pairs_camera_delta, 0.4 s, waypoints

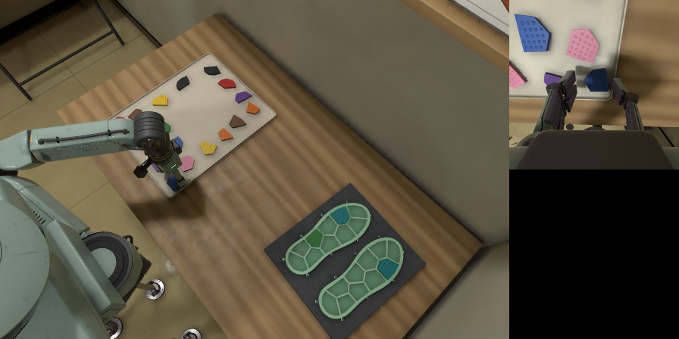R -238 12 996, 0 40 91, 69 67 -29, 61. Base. Camera 962, 0 -40 -91

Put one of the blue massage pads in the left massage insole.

position x=+0 y=-2 z=+2 rotation rx=+0.0 ry=-13.4 rz=-30.5 | base forward=+0 left=+0 turn_left=+0.0
